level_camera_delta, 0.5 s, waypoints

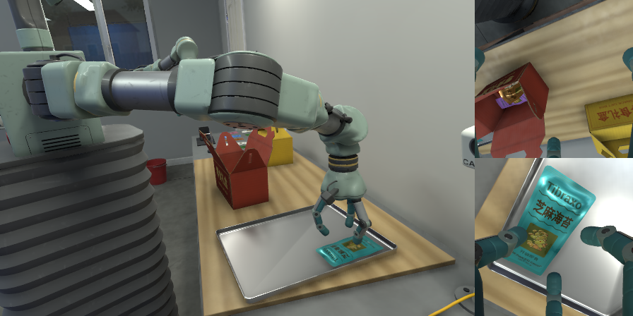R 217 360 513, 3 100 -6, -34 7 94, 63, tips 0 -39 147, 34 20 147, -34 20 147. L -182 122 1058, 2 100 -8, -32 8 94, 142, tips 0 82 147, 71 -41 147, -71 -41 147. Base. Camera 426, -3 31 95, 100 9 0

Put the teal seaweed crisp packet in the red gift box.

R501509502500499500514t500493500i506503500m493504500 L500500500 B499500500
